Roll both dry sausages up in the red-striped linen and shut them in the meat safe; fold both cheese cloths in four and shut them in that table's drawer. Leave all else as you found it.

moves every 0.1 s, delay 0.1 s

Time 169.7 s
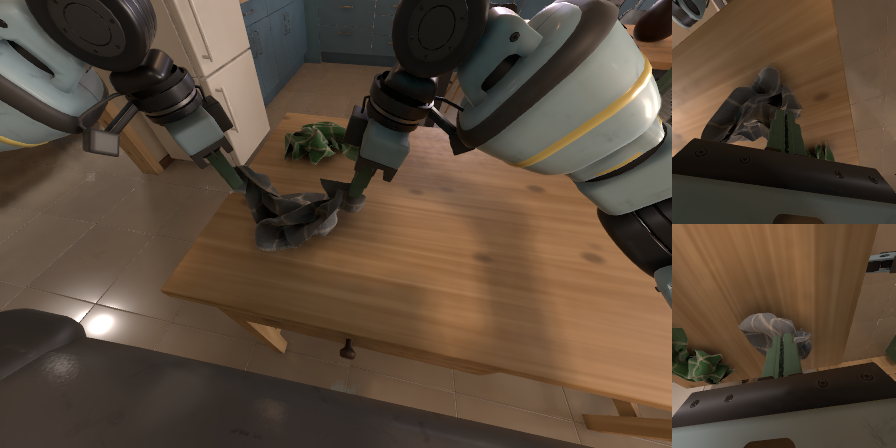C552 R508562316474596505482500402002e584541282 L458561321518598510439503579002e380536289 E510552

R521472508501500505500 L524472510502516494500
R521472508501500505500 L525472511502516494500
R521472507501500505500 L525472511502516494500
R521472508501501504500 L524472510503516494500e520489511
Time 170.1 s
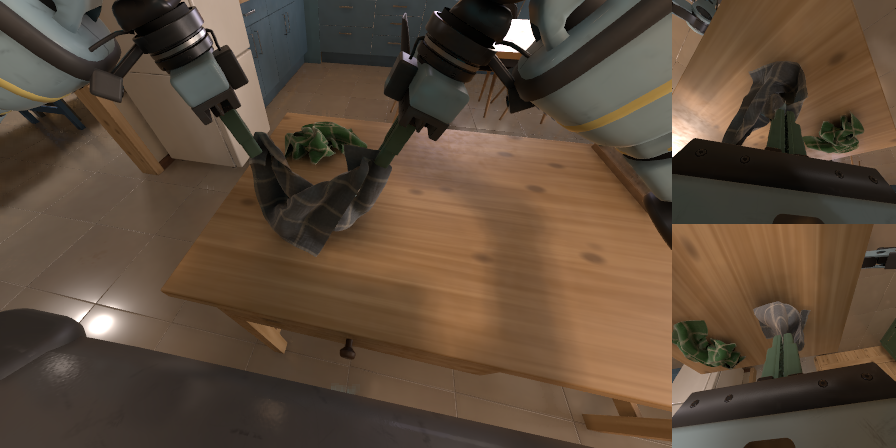C552 R517550319466594506482500402002e591538280 L469549326529595507460506592002e388533295 E510552

R521471508501500504500 L524471510503516493500e520488510
R521471508501500505500e512481493 L524471510502515493500e522489511
R521472508501500505500e515477490 L524472510502515494500e525489510
R522471508501500505500e511480492 L524472510502516494500
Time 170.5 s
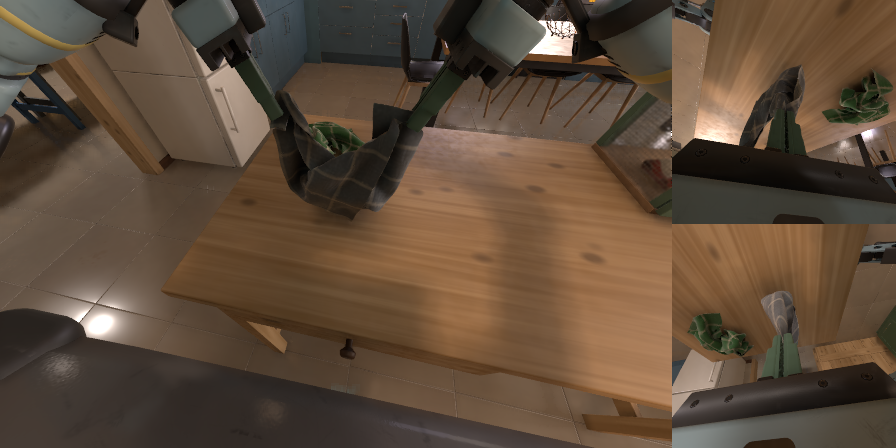C552 R526538323460591507482500402002e595532277 L479536330539592502483505598002e398528300 E510552

R522471507501500505500 L524471510502516494500
R521472507501500505500 L523473510502515494500
R518475507501500504500 L521476508502514495500
R515479506501500503500 L517480507502512496500
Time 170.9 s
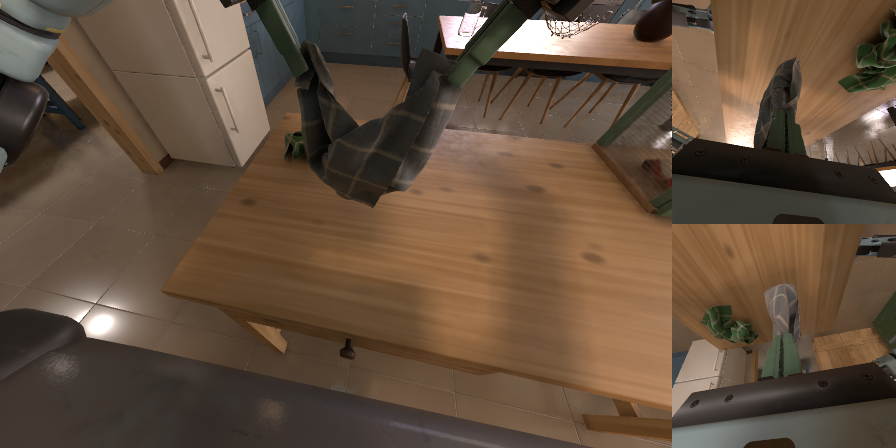C552 R535525326453588508482500402002e599525274 L489524334546588494507503600002e410523304 E510552

R511486504500500502500e502489496 L512485505502508497500
R507490503e502490496 L508490503501505498500
R503495502501501501500e502495498 L504495501
hold
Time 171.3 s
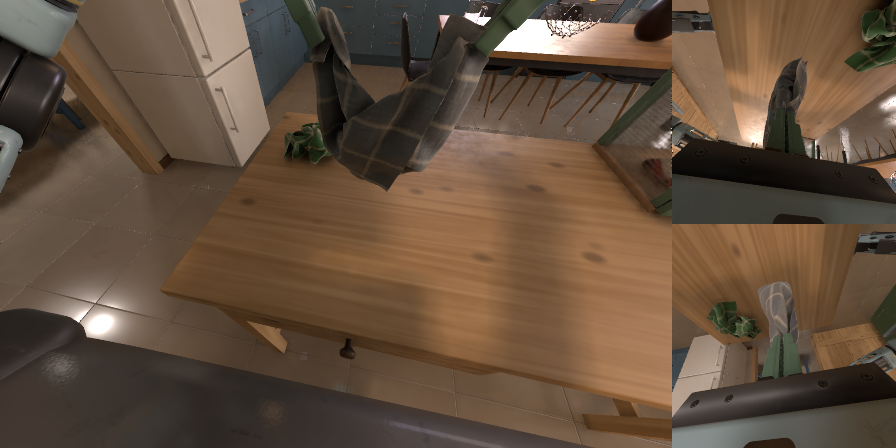C552 R539519327451587509482500402002e600521273 L494518336549587490518500598002e418519305 E510552

R500502500500500500500 L500501501500500499500
hold
hold
hold
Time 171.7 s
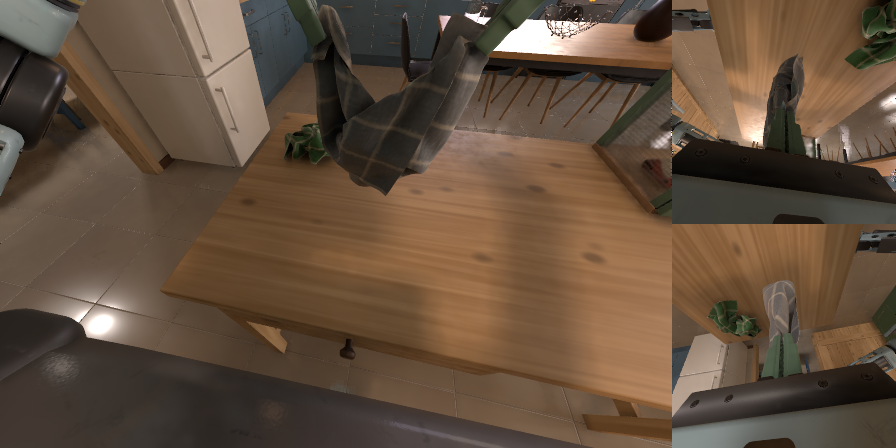C552 R539519327451587509482500402002e600520273 L494518336550586491518500598002e419519305 E510552

hold
hold
hold
E493488
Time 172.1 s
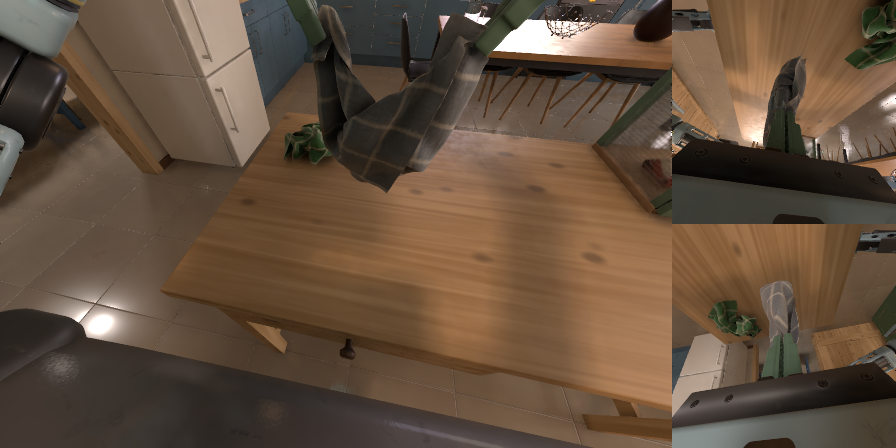C552 R539519327451587509482500402002e600520273 L494518336550586491518500598002e419519305 E510552

E479465
E466441
E461433
E469447
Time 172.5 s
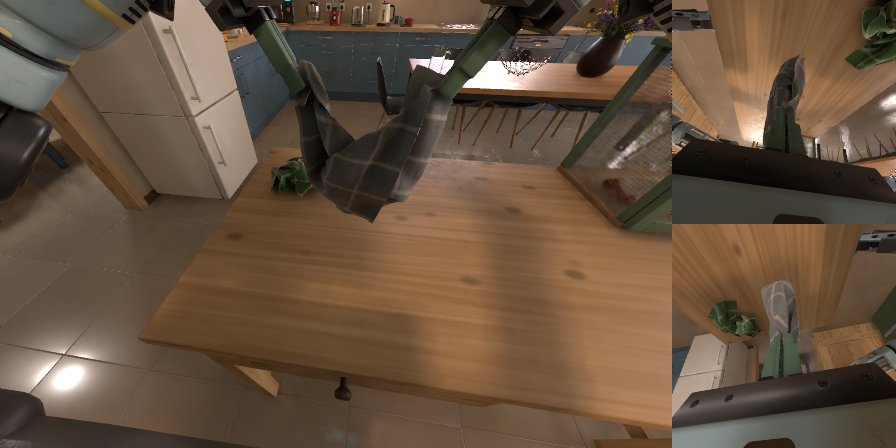C543 R531523329450587505491500400002e596524280 L485521333550586495509500600002e412522295 E505543

hold
hold
hold
hold
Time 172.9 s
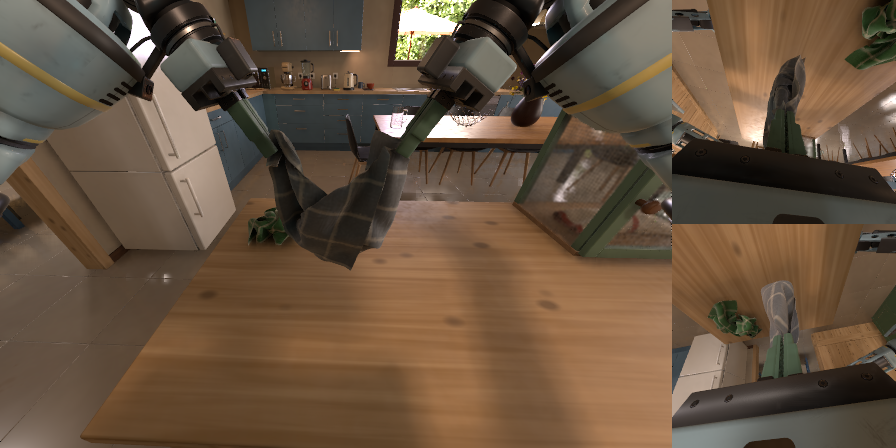C535 R522526330450587501499500400002e591527286 L476525330550586499501500600002e407525287 E500535

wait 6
R502500500500500501500 L498500500
R504499500 L496500500500500499500
R506499500500500503500 L494500500500500497500
R508499500500500504500 L492499499500500496500
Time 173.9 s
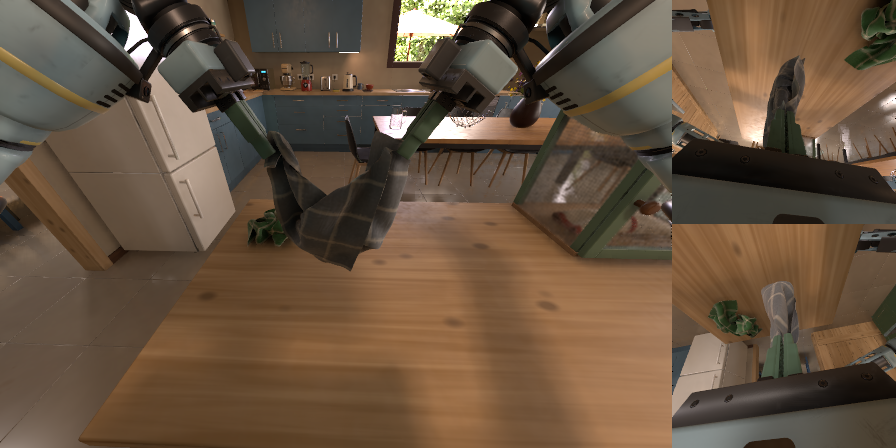C535 R523526330449586501499500400002e592527286 L475525330551586499501500600002e406526286 E500535

R511500500500500505500 L489499499500500495500
R513499499500500505500 L488499500500500495500
R514499499499500506500 L487499500500500494500
R514498500499500506500 L487499500500500494500
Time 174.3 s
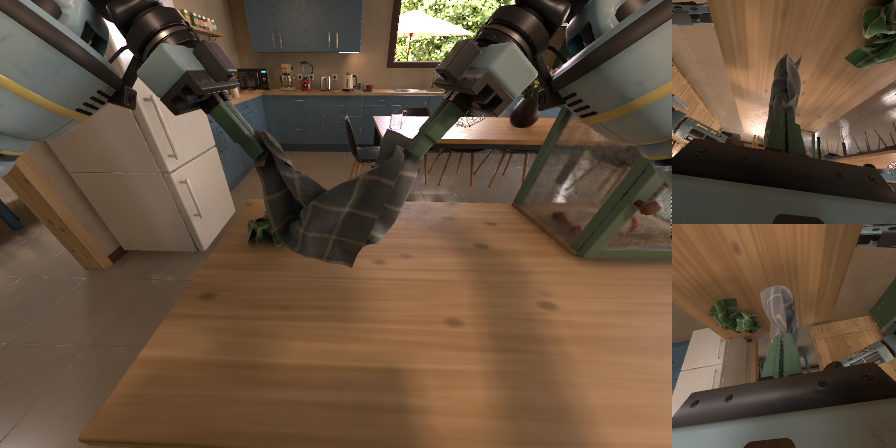C535 R527526330444583501499500400002e597530285 L471524330557582500501500600002e401529285 E500535

R512500500500500505500 L488500500500501495500
R510499500500500504500 L490500500500501496500
R507499500500500503500 L493500500500500497500
R504500500500500502500 L495499500
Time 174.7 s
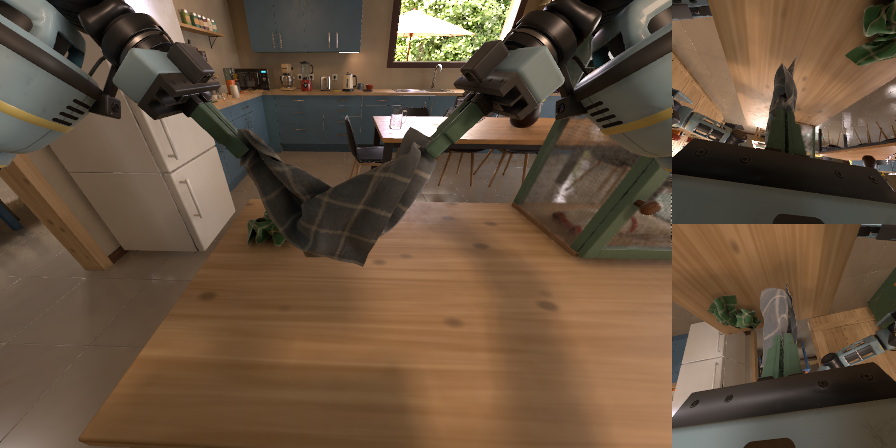C535 R532525329437578500499500400002e601533283 L466524330563578499501500600002e397532283 E500535

R502500500
hold
hold
hold
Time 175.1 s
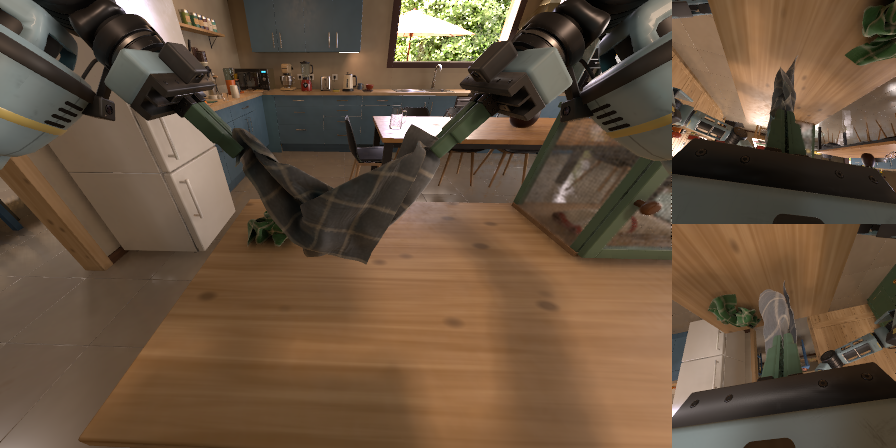C535 R534525329436577500499500400002e602534282 L464524330564577500501500600002e396532283 E500535

hold
hold
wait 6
R502503498 L501503498e496501498
R504507496 L502507496e494502497
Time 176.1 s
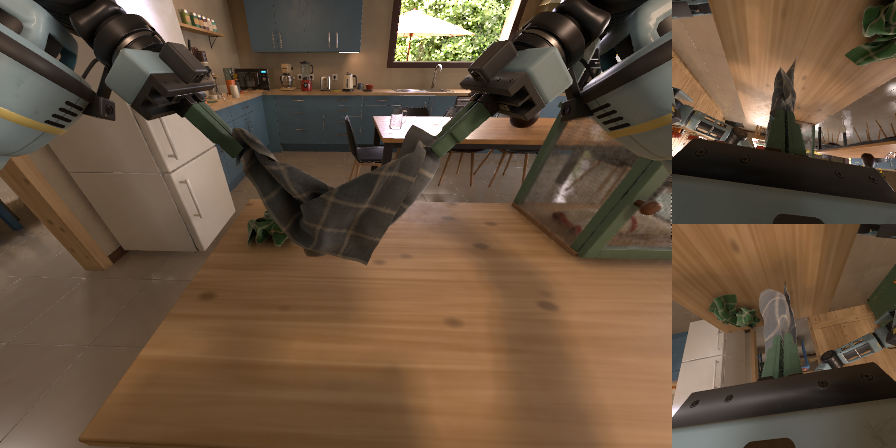C535 R534525329436577500499500400002e602534282 L464524330564577500501500600002e396532283 E500535

R507512493 L503512493
R510517491500499499500 L504516491499500501500
R514520489500499498500 L505520488
R516524487 L506523486500501502500
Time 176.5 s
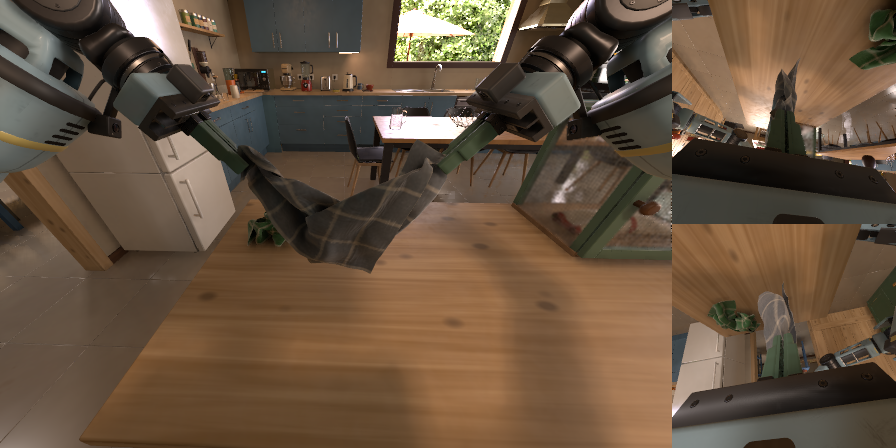C535 R537531326437577500499500400002e607538280 L466530327563578499501500600002e393535282 E500535

R516525485500500498500 L507525485
R516526485e523514482 L507525485500500502500
R516525486500500498500 L506525486
R517525485 L507525486500500502500
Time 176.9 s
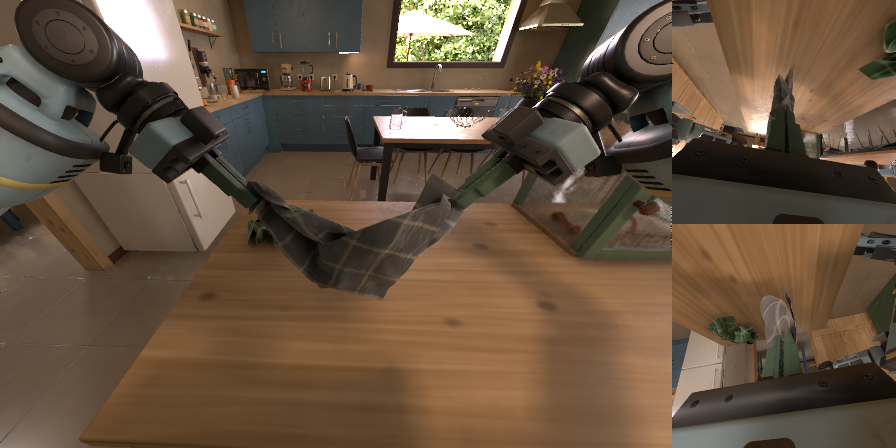C535 R544542320439579501499500400002e616545274 L469541320561579500501500600002e389542280 E500535

R517526485499500498500 L507526485
R516526486 L507525485500501502500
R515525487500499498500 L506525486e492509494
R515525489 L506524489499500501500
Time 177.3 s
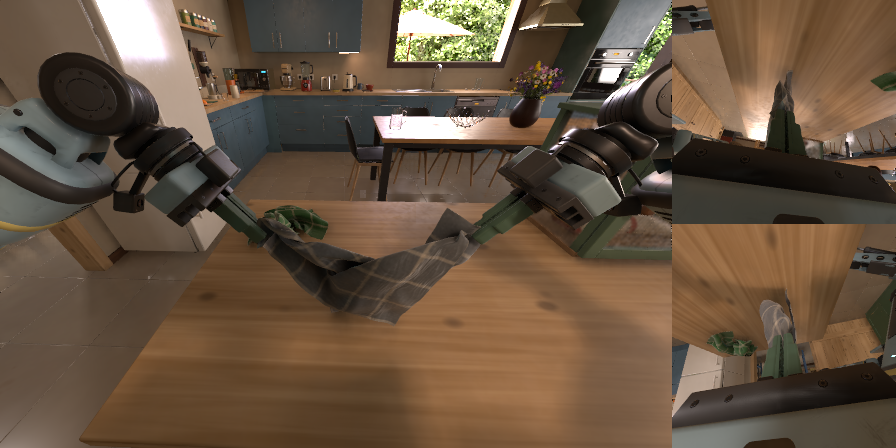C535 R551553314440580500499500400002e624551265 L472552314559581500501500600002e386548278 E500535

R513524494500500499500 L505523494499500501500
R510523501500500499500 L504522500
R506523507e502505496 L503522506
R503521512e500505499 L502521512500500501500
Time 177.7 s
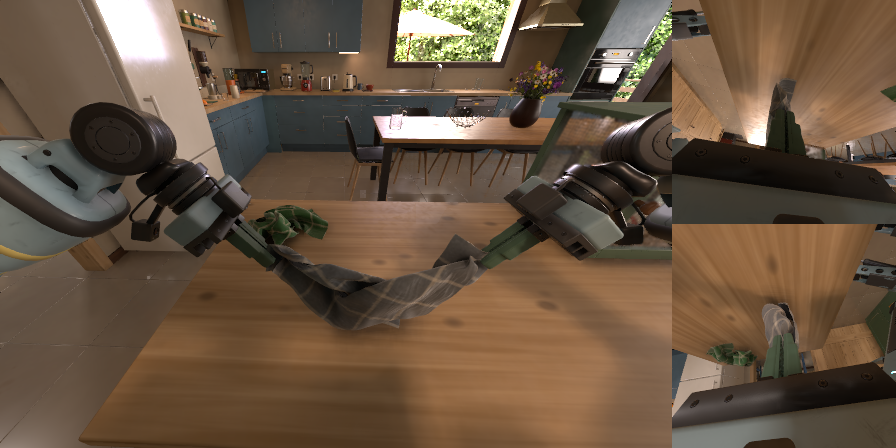C535 R556563312442581500500500400002e629555259 L474561312558581499501501600002e384551276 E500535

R502521515 L501520515
R502521517 L501520516
R501520517 L502519516
R501520517 L502519517
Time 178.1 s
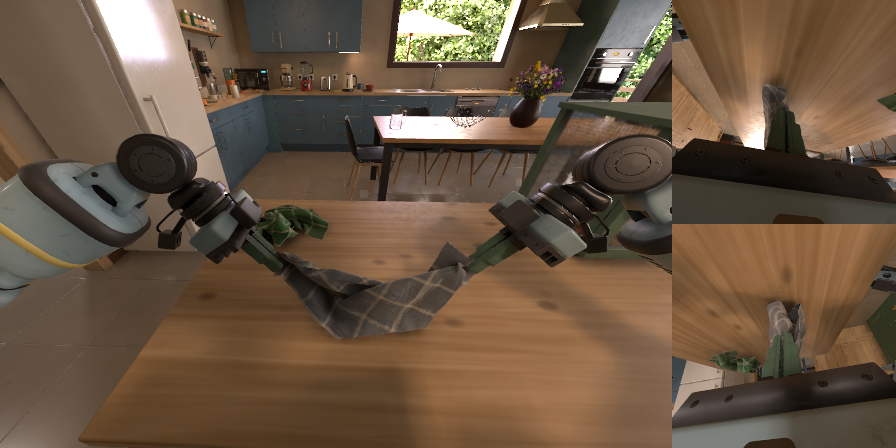C535 R557572319442582500500500400002e628558259 L475570319557582499501501600002e386556277 E500535

R501519518 L501519518
R501519519 L502518518
R501518520 L502517519
R501516521 L502516520
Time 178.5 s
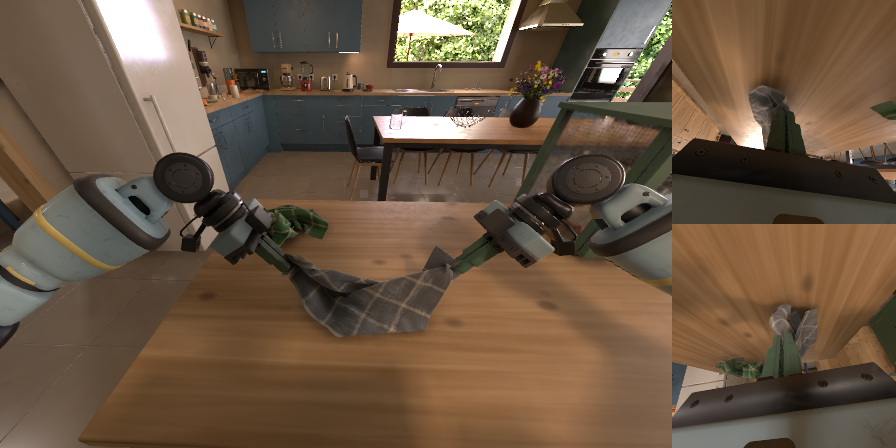C535 R557581326442581500500500400002e625562262 L476578327558582499501501600002e389559279 E500535

R501515521 L502515521
R501515522 L502516522501500500500
R501515522 L502516521e511501506
R501515522 L502515521
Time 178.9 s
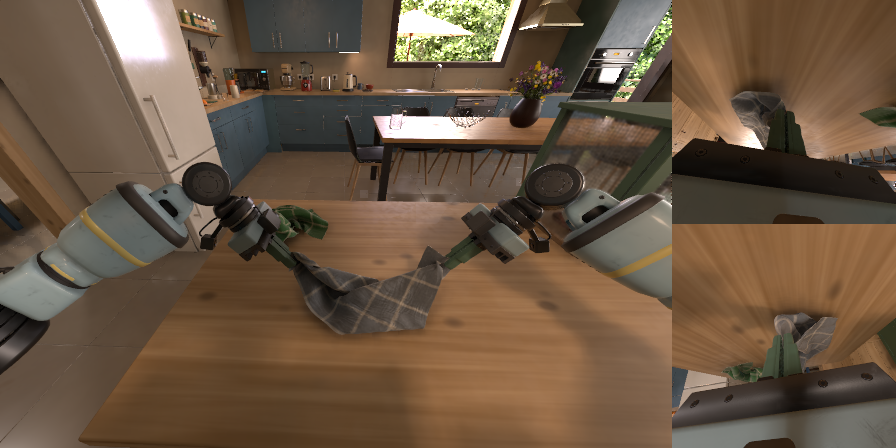C535 R558587336442581500500500400002e620564267 L477585336558582499501500600002e394562281 E500535

R502515522 L502514522
R501514521 L503515521
R501512519 L502514518
R501511516 L501512515
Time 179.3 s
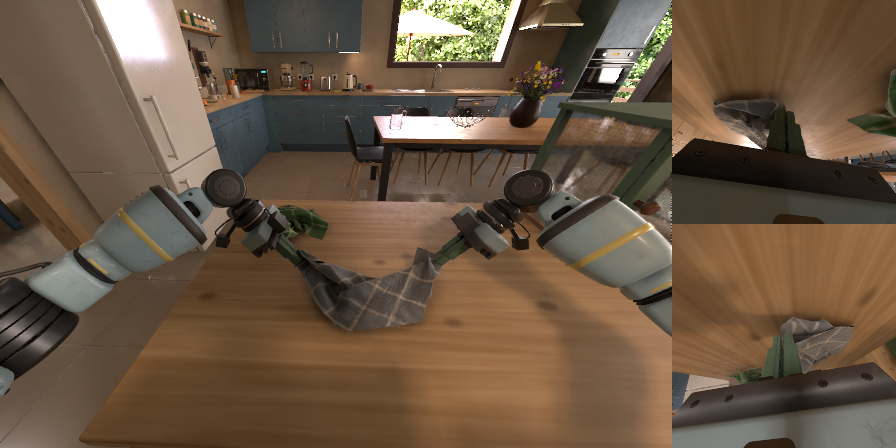C535 R558594345442581499500500400002e614566273 L478591345558582499501500600002e400563284 E500535

R501508511 L501508511
R500505507 L501505507
R500502503 L501502503
R500501501
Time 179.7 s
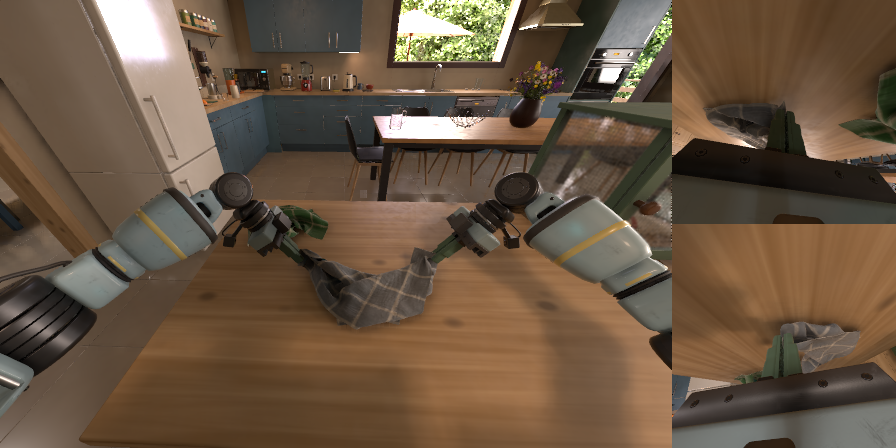C535 R559597349442582500500500400002e610566276 L478594349558582499501500600002e405564286 E500535

R500500500500501500500
R500500500
hold
E499502
E494518
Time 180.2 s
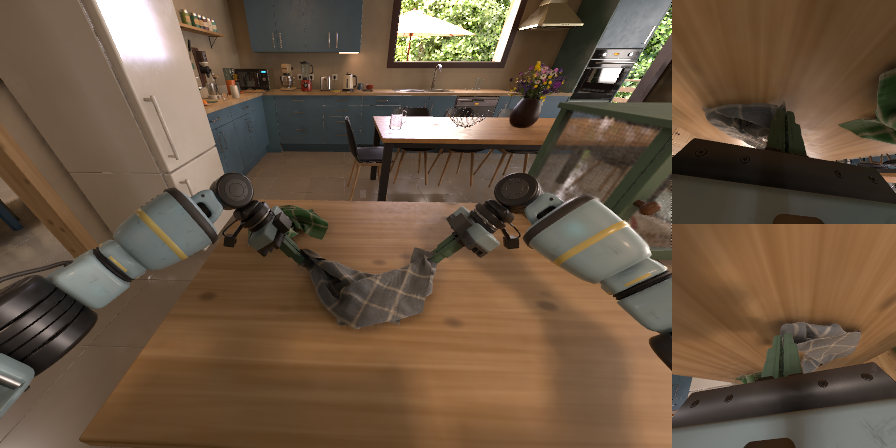C535 R559597349442582500499500400002e609566276 L478594349558582500501500600002e405564286 E500535

E486541
E481559
E481557
hold
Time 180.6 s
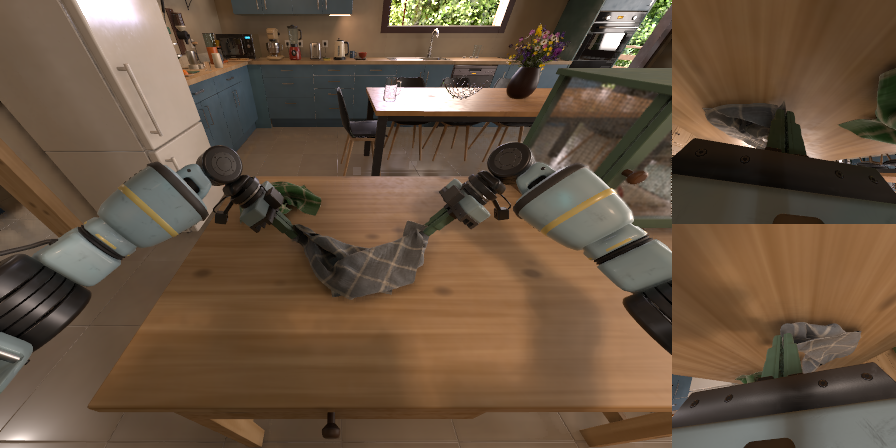C543 R553594353442582498504500400002e607563282 L473591350558582502496500600002e402561283 E497543

hold
hold
hold
hold
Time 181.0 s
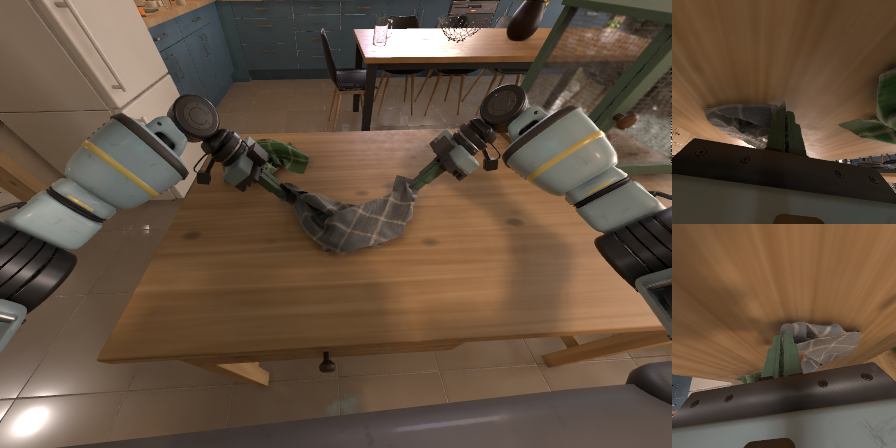C550 R548591357442582495508500400002e605560288 L467589350557582505492500600002e400558281 E495550

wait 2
R500497498e503496499 L500497499
R501492496 L500492497
R502486494 L500486494
R502481491 L500482491
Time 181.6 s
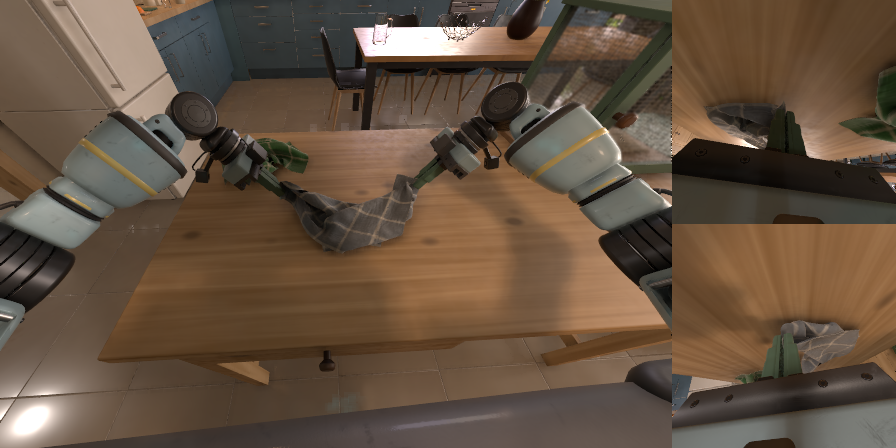C550 R548590356442582495508500400002e606559288 L467587350557582505492500600002e400558280 E495550

R502475488 L500476489
R502471486 L500472487
R503470485 L499470486
R503469485 L500470486e491486497
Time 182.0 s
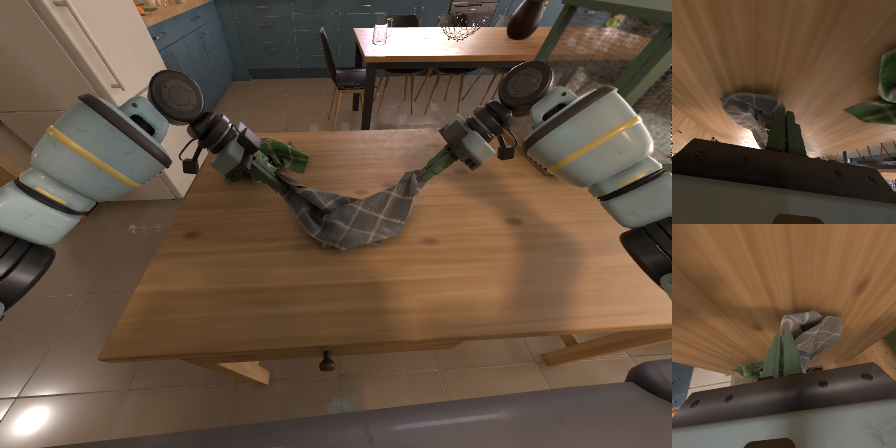C550 R549580352442582496508500400002e610556286 L467578345557582505492500600002e396554279 E495550

R503469485 L500470486e492484498
R503470484500499500500 L500471485
R503471483e510488494 L500472483
R503474482e510488494 L500474482
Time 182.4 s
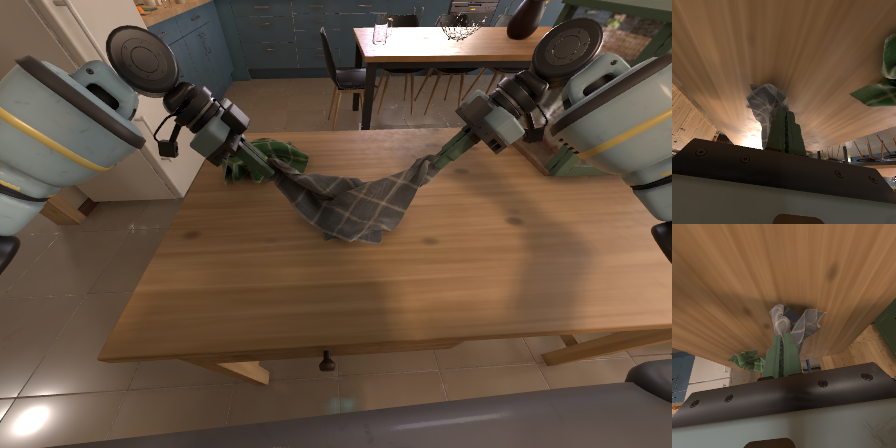C550 R550566345442582496508500400002e614552284 L467565338557582505492500600002e393548278 E495550

R503477480 L501477480
R503479478 L502479479
R503481477 L502481478
R503482476 L502482476
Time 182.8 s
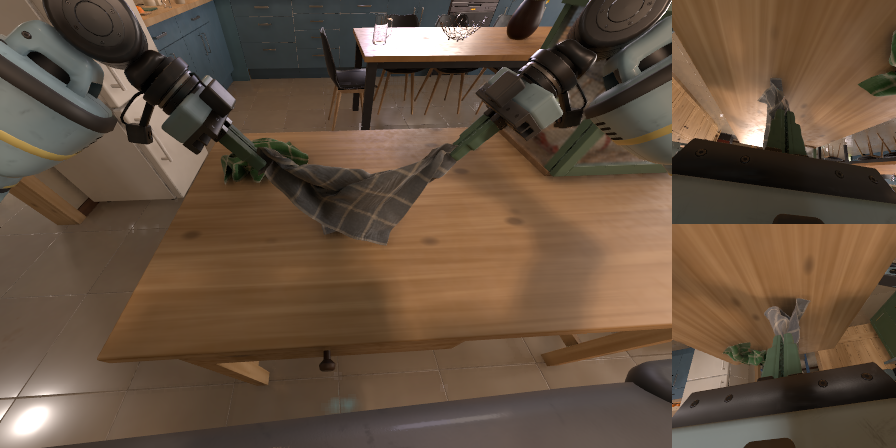C550 R551556336443582496508500400002e618548281 L467555330557582505492500600002e389544276 E495550

R503483475 L502482476
R503483475 L502481476
R503482476 L502482476
R503482476 L502482477e492490494
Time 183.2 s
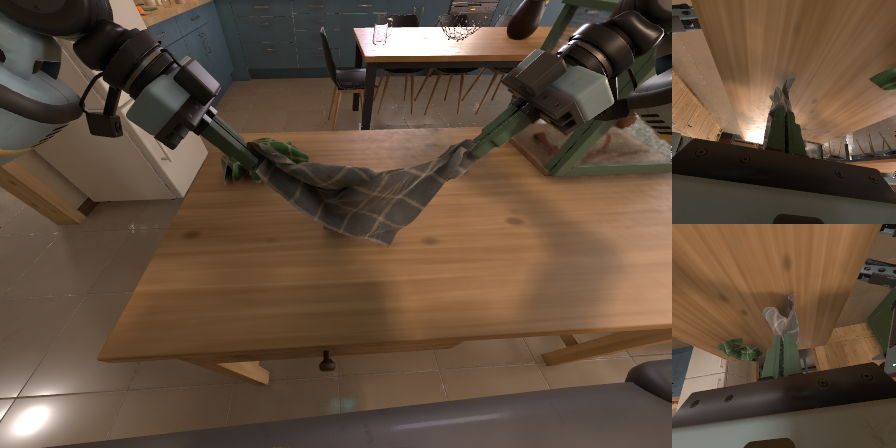C550 R553548326442582496508501400002e623546276 L468547319557582505492500600002e386542274 E495550

R503482476e508491492 L502482477
R503483477e509490490 L502483477
R502485479 L502484479
R502488483 L502487483
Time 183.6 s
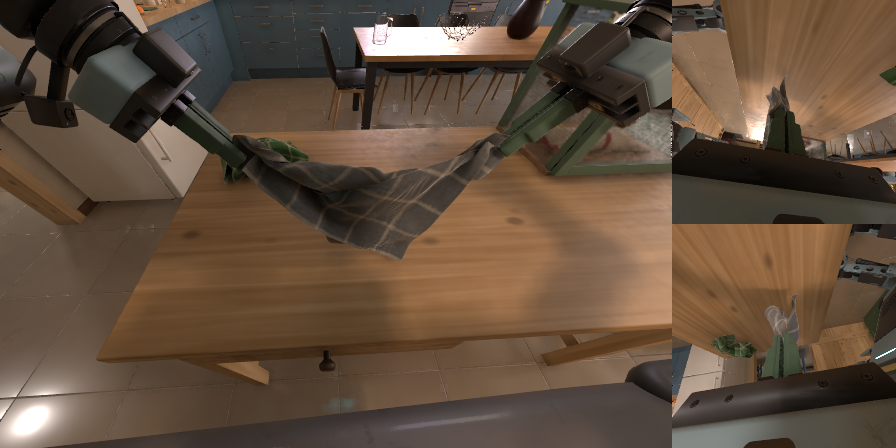C550 R554541316442582496508501400002e627542272 L469539309557582505492500600002e383537272 E495550

R501492488 L501491488
R501494492 L501494493
L501497496
hold
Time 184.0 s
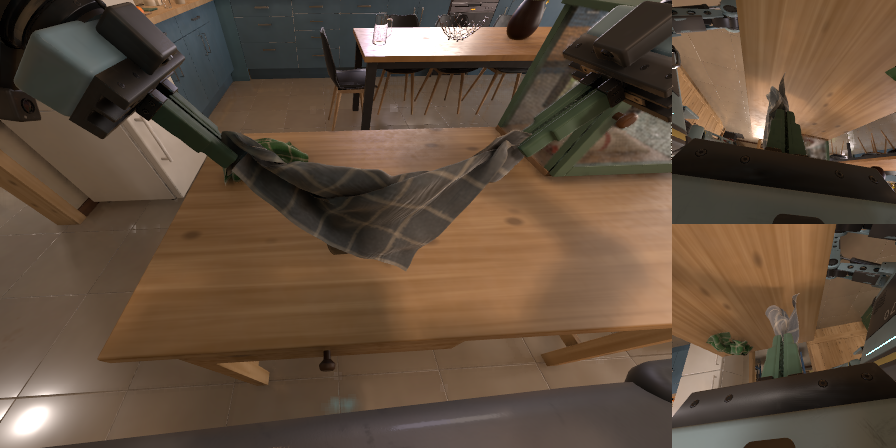C550 R554537310442582496508500400002e629541270 L470535304557582505492500600002e383535271 E495550

hold
hold
hold
hold
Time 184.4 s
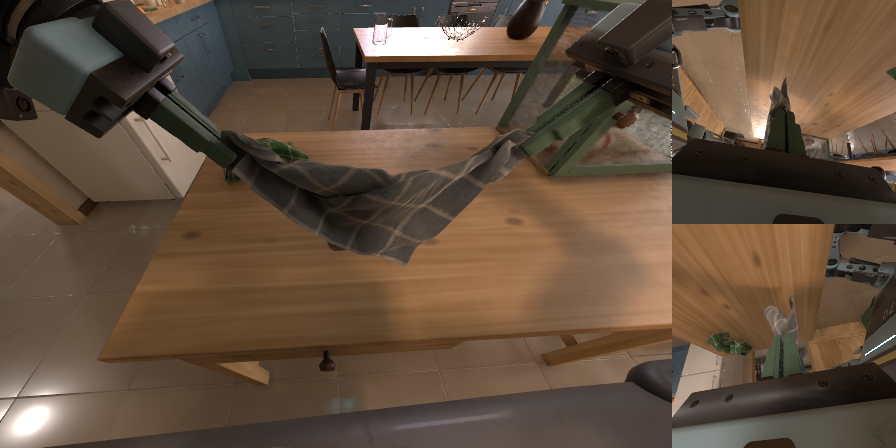C550 R554537310442582495508500400002e629541270 L470535303557582504492500600002e383535271 E495550

hold
hold
hold
hold
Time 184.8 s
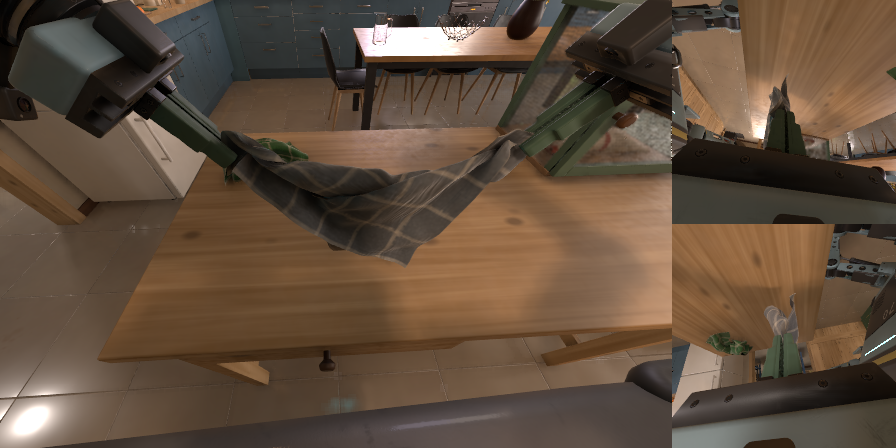C550 R554537310442582495508500400002e629541270 L470535303557582504492500600002e383535271 E495550

hold
hold
R500502501 L500503501
R500505502 L499506502
